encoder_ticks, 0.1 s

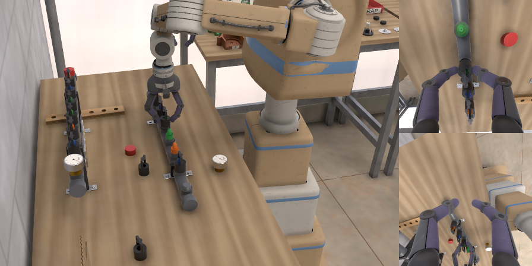R joints 120 43 -114 135 -73 13 14, 291 -270 181, 0 0 -100, -97 25 1, 24, tips 0 -21 146, 0 20 147. L joints 99 -6 -116 84 -64 11 6, 366 41 79, 0 0 -100, 100 8 0, 25, tips 0 20 146, 0 -22 146. Torso joints 569. Base. Camera 409 1249 840, -10 -82 -56, -99 12 1
3416,2532,755,3582,1220,2200,2208,24,0,-21,146,0,20,147,3178,1975,731,3007,1318,2173,2115,25,0,20,146,0,-22,146,569,0,0,2048

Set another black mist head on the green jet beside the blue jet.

3416,2532,755,3581,1220,2200,2208,24,0,-21,146,0,20,147,3178,1975,731,3007,1318,2173,2115,32,0,25,146,0,-25,146,569,0,0,2048
